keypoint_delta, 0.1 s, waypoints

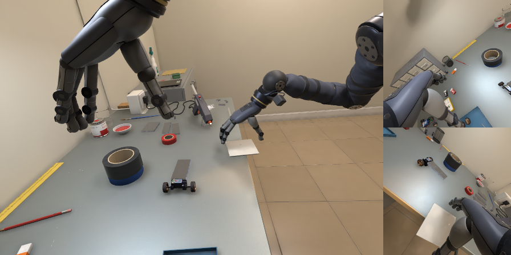R 136 377 637, -2 100 0, -100 -2 2, 96, tips 15 -19 119, 21 115 119, 4 113 122, -12 112 118, -28 109 99. L -105 95 262, 0 100 0, 100 0 -9, 96, tips 15 12 123, 21 -106 124, 4 -106 125, -13 -107 122, -28 -104 102. Camera 410, -5 43 90, 99 12 0

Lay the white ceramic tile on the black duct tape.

R504485505502499501502501499t500510505i500487506m500486503r500489504l500487507 L500500500
